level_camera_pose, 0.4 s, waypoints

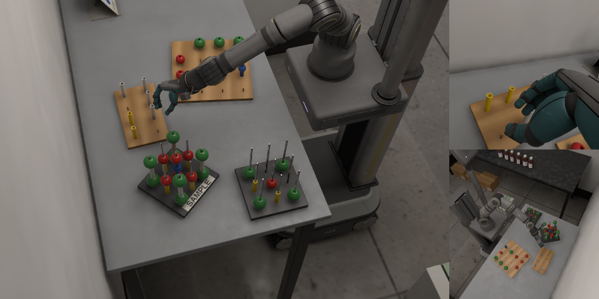R -163 1342 999, -29 90 -33, -76 0 65, 22, tips 12 22 104, 18 56 106, 3 56 105. Base. Camera 1484, 1 84 54, 100 -1 0
R459835500471590467424500565022t500500500i500500500m500500500 B500500500

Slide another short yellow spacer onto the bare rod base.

R438848514451580465442500581022
